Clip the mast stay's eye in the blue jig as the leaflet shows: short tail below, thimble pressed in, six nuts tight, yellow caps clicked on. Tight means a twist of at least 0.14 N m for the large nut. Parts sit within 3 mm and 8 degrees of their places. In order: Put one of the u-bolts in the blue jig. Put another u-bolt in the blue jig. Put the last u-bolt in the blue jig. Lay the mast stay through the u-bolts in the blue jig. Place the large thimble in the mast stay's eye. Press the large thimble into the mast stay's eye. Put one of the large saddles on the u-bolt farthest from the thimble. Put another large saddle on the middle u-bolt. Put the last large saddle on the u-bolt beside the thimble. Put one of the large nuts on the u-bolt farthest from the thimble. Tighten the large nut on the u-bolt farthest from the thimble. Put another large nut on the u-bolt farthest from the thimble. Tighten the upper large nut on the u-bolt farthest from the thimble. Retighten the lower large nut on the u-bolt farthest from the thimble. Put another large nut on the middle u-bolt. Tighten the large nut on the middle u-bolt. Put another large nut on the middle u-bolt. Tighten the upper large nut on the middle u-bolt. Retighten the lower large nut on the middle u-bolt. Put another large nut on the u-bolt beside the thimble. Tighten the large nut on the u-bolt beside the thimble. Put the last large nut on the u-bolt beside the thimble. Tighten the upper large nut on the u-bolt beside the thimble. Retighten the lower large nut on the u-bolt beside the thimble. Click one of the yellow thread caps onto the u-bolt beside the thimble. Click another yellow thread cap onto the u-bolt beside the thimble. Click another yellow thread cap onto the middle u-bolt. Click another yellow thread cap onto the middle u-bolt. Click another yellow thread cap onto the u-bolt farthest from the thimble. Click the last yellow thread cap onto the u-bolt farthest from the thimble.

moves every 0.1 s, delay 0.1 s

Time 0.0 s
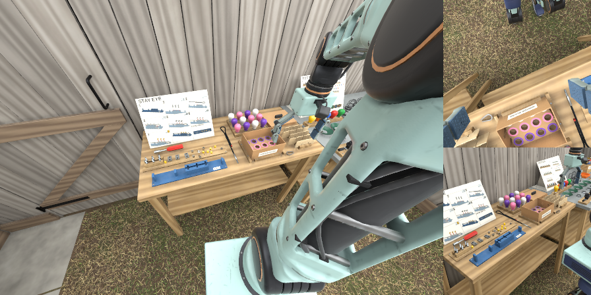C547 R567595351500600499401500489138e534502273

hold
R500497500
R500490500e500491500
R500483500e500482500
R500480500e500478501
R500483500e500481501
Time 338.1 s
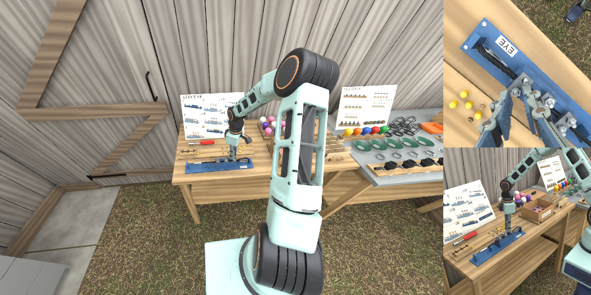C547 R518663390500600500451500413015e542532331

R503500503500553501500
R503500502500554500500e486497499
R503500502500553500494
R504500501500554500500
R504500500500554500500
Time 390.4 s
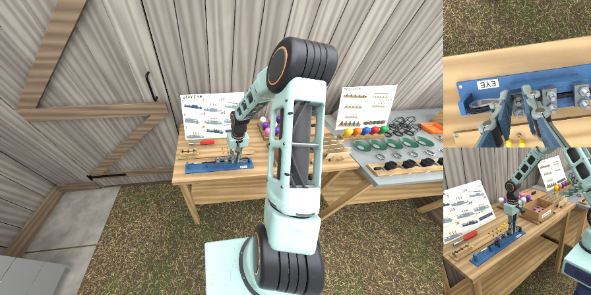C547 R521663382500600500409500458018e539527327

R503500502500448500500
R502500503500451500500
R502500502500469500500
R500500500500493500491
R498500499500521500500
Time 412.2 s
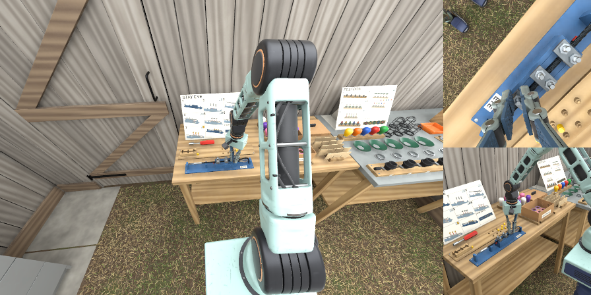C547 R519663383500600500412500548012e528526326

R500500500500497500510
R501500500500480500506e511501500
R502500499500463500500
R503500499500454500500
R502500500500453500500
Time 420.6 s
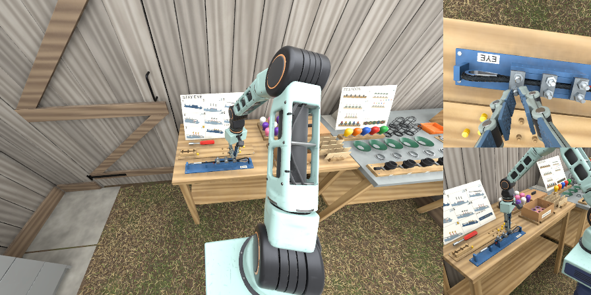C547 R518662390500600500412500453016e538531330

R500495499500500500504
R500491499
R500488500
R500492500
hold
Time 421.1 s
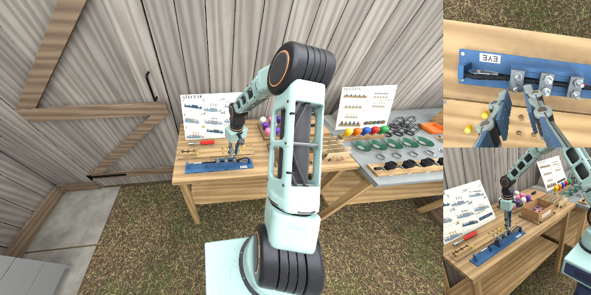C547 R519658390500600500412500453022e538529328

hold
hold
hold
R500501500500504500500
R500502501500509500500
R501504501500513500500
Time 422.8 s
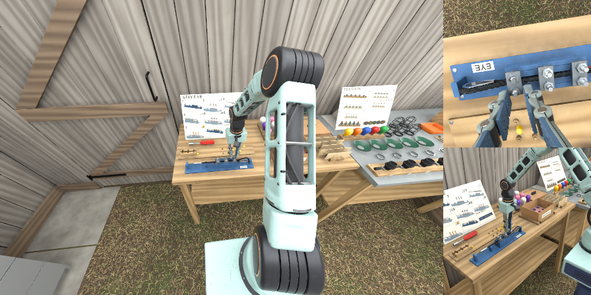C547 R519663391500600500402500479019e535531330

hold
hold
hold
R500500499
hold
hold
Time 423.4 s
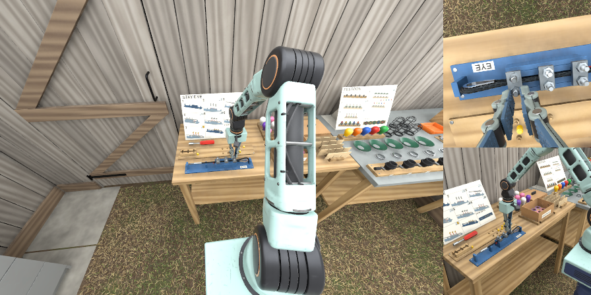C547 R519663391500600500402500479012e535531330

R500500500500515500500
R501501500500529500500
R501501500500534500500
R501501499499533501500e493500499
R500501500500520501500
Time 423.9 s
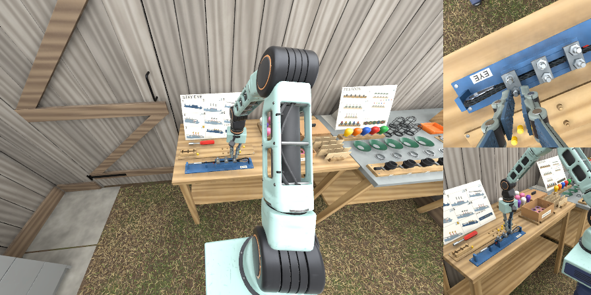C547 R520663391500600500402500519012e531530330

R499500500500507500500
R499500500
hold
R499500500500496500510
R498500500500480500506
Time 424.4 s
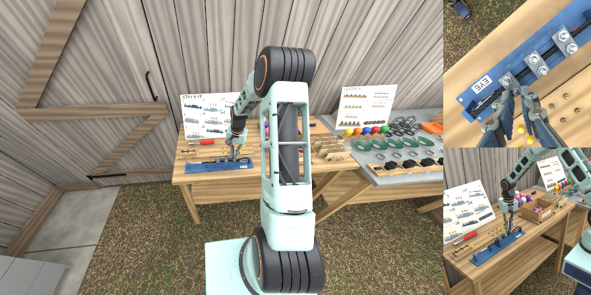C547 R520663390500600500405500531012e531530330

R498500500500463500500
R499500500500455500500
R498500500500453499500
R498500500500453499500
R498500499500457500482
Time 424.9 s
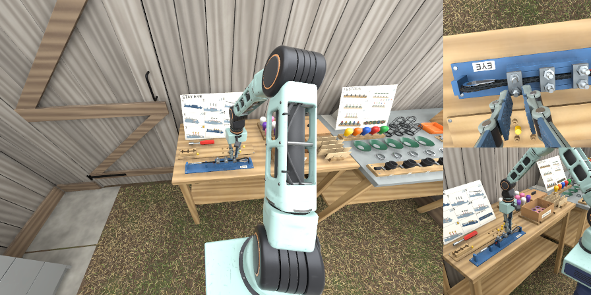C547 R519663390500600500406500467018e536531330

R499500499500473500500
R500500500500491500500
R500500500500499500500
R500500500500503500500
R501500501500519500500
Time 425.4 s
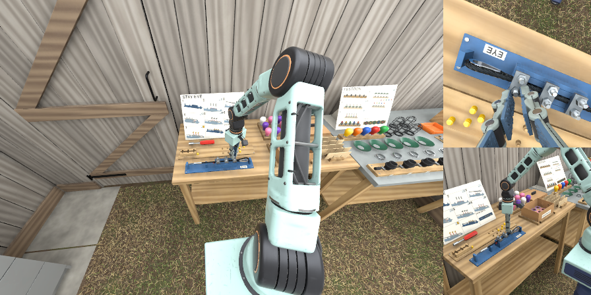C547 R518663390500600500427500432012e540531331

R502500501500537500500e492498500
R502500501500545500500
R502500501500546500500
R502500500500546500500
R502500500500543500500
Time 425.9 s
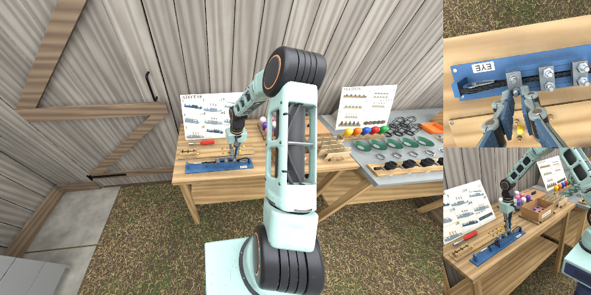C547 R519663391500600500401500488012e535531331

R501500500500527501500
R500500500500510500500
R499500500500502500500
hold
R499500500500497500510
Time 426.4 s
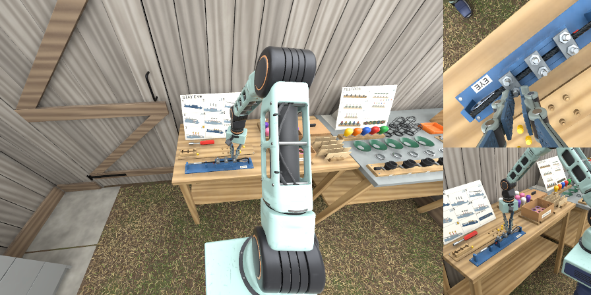C547 R520663390500600500404500529012e531530330

R498500500500480500506
R498500500500463500500
R499500500500455500500
R498500500500453500500
R498501499500453499500
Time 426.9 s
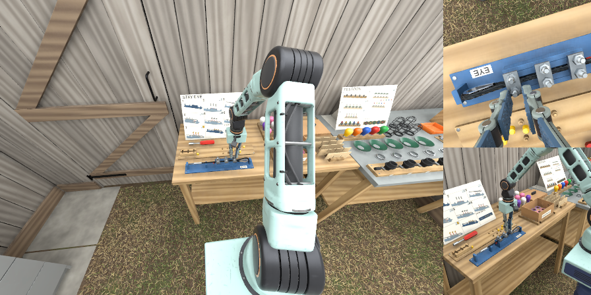C547 R519663390500600500401500483018e535531330

R499500499500456499482
R499500499500473500500
hold
hold
R500500500500503500500
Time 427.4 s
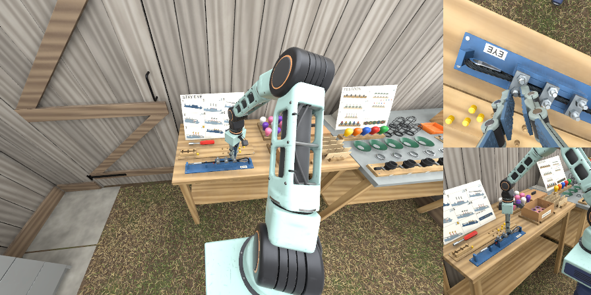C547 R518663390500600500428500430012e541532331

R501500501500515500500
R501500501500528500500
R502500501500534500500
R502500501500532500500
R501500500500521500500
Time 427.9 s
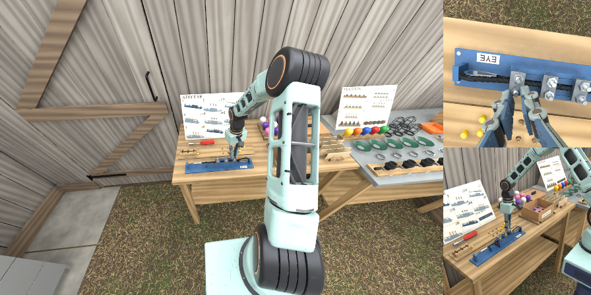C547 R519663390500600500407500464012e536531331

R500500500
hold
hold
R500500500500515500500
R501500500500529500500
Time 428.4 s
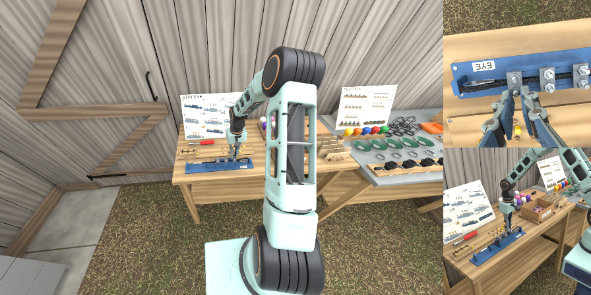C547 R519663390500600500402500478012e535531330

R501500500500535500500
R501500500500532500500
R500500500500520500500
R500500500500508500500
hold
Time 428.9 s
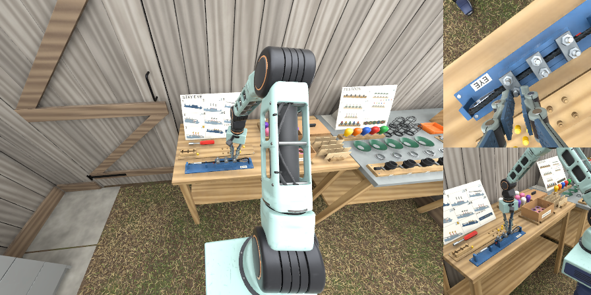C547 R520663390500600500404500527012e530530330

hold
R498500500500480500510
R497500500500461500506e516503502
R497500500500454500500
R499500500500453499500
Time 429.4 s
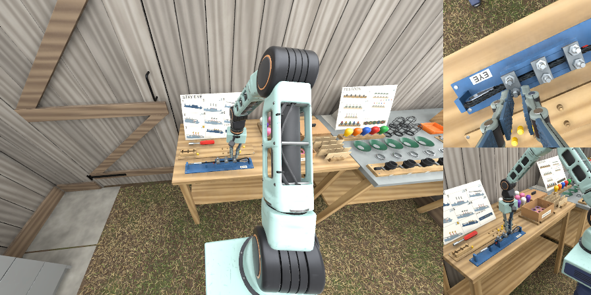C547 R519663390500600500400500491018e535531330

R498500499500453499500
R498500498500456500482
R499500499500473500500
hold
hold
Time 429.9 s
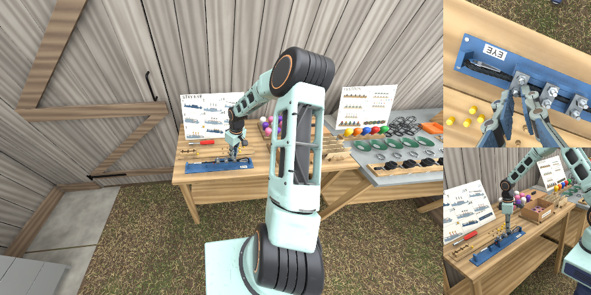C547 R518663390500600500429500430013e540532331

hold
hold
R501500501500515500500
R501500501500529501500
R502500501500535501500
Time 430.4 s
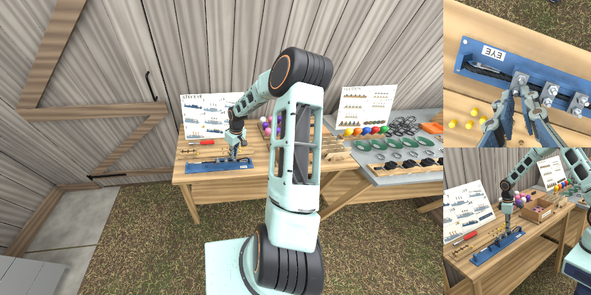C547 R518663390500600500416500445013e539531331

R501500501500533500500
R501500501500521500500
hold
R500500500
hold
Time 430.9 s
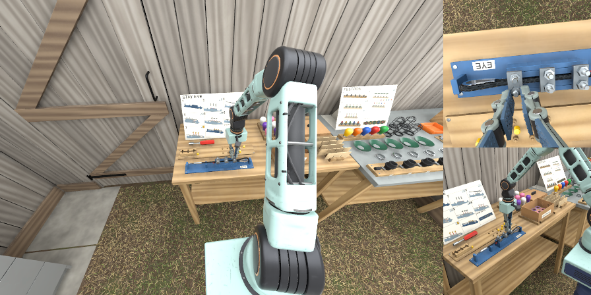C547 R519663391500600500403500474013e536531331

R500500500500499500510
R499500500500490499505
R499500499500483499493
R499500499500488500482
hold
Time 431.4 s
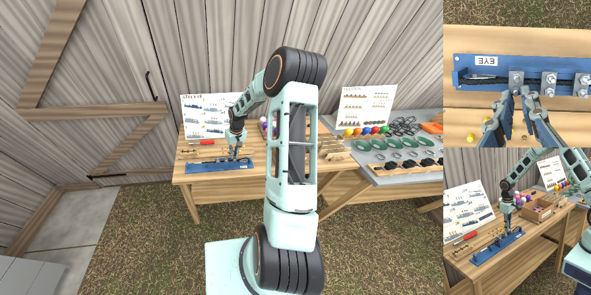C547 R519663390500600500409500458013e537531330

hold
hold
hold
R501500500500514500500
R502500500500529501500
R502500500500535501500e493499500
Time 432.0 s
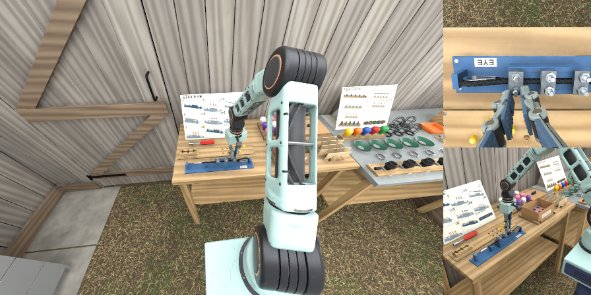C547 R519663390500600500403500477013e535530330

R501500500500532500500
R500500500500521500500
hold
hold
R499500500500500500510
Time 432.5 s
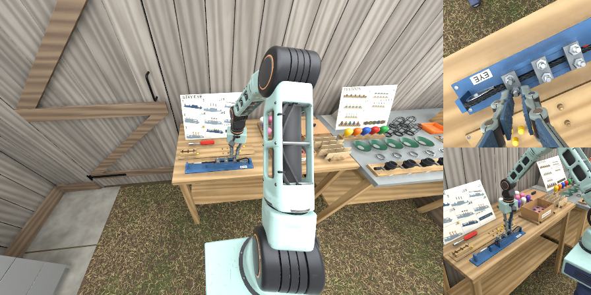C547 R519663390500600500400500508014e533530330

R499500500500500500505
R500500501
hold
hold
hold
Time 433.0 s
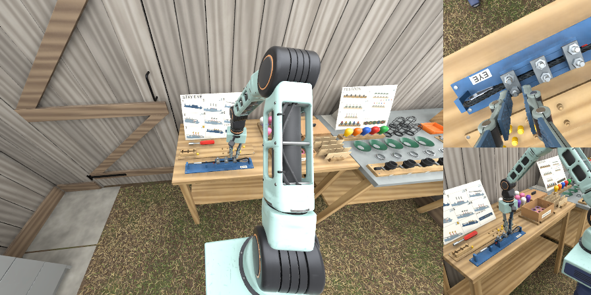C547 R519663391500600500400500508019e533530330

R500488500
R501479503
R507484517500497500500
R513497534499494500500
R517506546499492500500
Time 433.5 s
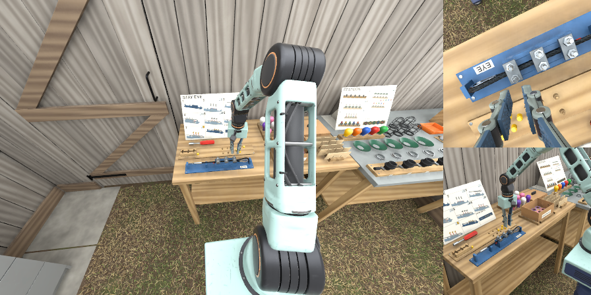C546 R522657399500600500400500504019e535532332

R517509548500491500500
R517511547501492500497
R516514543501493500500
R509517526501495500500
R502518509
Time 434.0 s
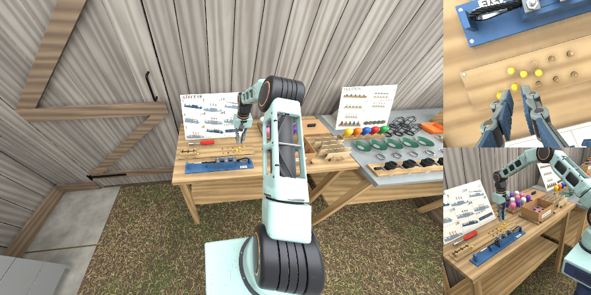C547 R530664420499600499400499490016e539551344

R499511501
hold
R500500500
hold
R500501500
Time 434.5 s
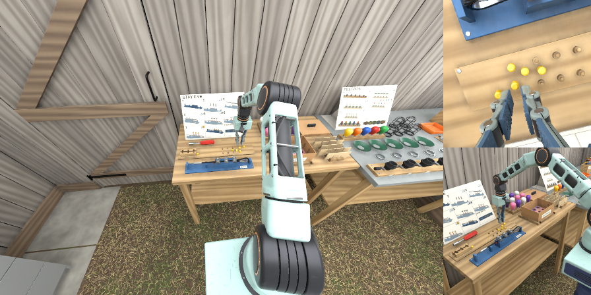C547 R530667421500600500401500490016e539553345

R501507500
R501514501500501499500
R501517501
R500515500
R501511500
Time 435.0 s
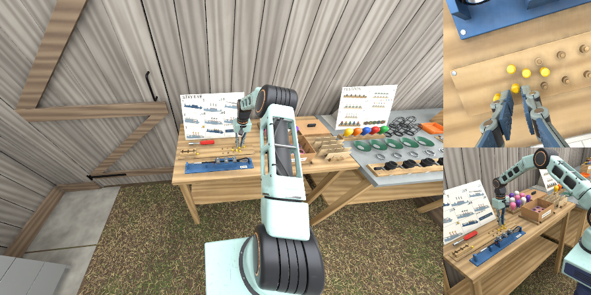C547 R530673421501600500400500491016e539556346

R500507500
hold
hold
R500500500501500500484
hold
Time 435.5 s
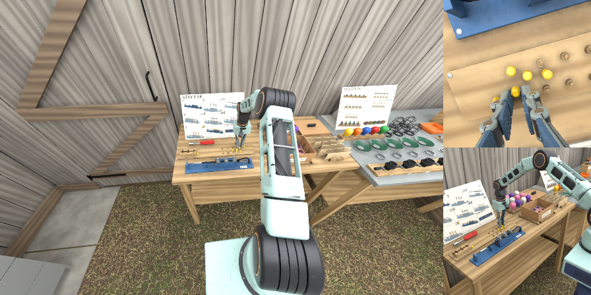C547 R530676421501600500400501491015e538557347

R500500500500500500500
hold
R500500500
hold
hold
R500490500
